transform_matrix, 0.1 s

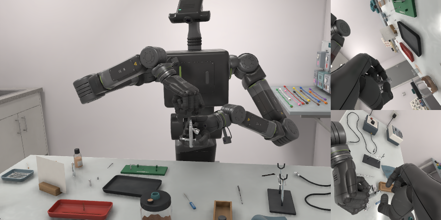R 444 -43 245, 2 5 -100, 50 86 5, 7, tips 17 31 106, 18 63 108, 6 43 74, -10 40 66, -22 39 59. L 446 -44 153, 91 -33 -24, 34 94 0, 0, tips 18 -35 106, 19 -54 108, 7 -45 63, -10 -43 56, -22 -42 51. Base. Camera 1378 -68 502, -97 -5 -24, -4 100 -4
right matrix: -0.864 0.504 0.025 0.444 0.504 0.862 0.048 -0.043 0.003 0.054 -0.999 0.245; gripper: 0.007; thumb: 0.017 0.031 0.106; index: 0.018 0.063 0.108; middle: 0.006 0.043 0.074; ring: -0.010 0.040 0.066; little: -0.022 0.039 0.059
left matrix: -0.230 0.344 0.911 0.446 0.080 0.939 -0.334 -0.044 -0.970 -0.004 -0.243 0.153; gripper: 0.000; thumb: 0.018 -0.035 0.106; index: 0.019 -0.054 0.108; middle: 0.007 -0.045 0.063; ring: -0.010 -0.043 0.056; little: -0.022 -0.042 0.051
base: 0.000 0.000 0.000

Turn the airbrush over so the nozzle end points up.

right matrix: -0.863 0.504 0.028 0.444 0.505 0.862 0.052 -0.039 0.002 0.059 -0.998 0.239; index: 0.017 0.063 0.107; little: -0.021 0.039 0.059
left matrix: -0.230 0.344 0.910 0.446 0.082 0.939 -0.334 -0.045 -0.970 -0.002 -0.244 0.152; thumb: 0.020 -0.055 0.095; index: 0.024 -0.033 0.089; ring: -0.010 -0.042 0.057
